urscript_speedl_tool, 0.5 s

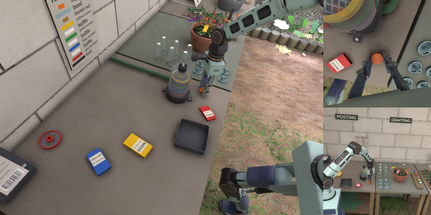R 255 637 643, 0 100 -1, -12 1 99, 36. Base. Camera 666, 6 78 63, 100 -8 0

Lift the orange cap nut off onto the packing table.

speedl(in_tool([0.000, 0.001, -0.003, -0.01, -0.01, 0.01]), a=5)
rq_move(158)
set_base([0.000, 0.000, 0.000])
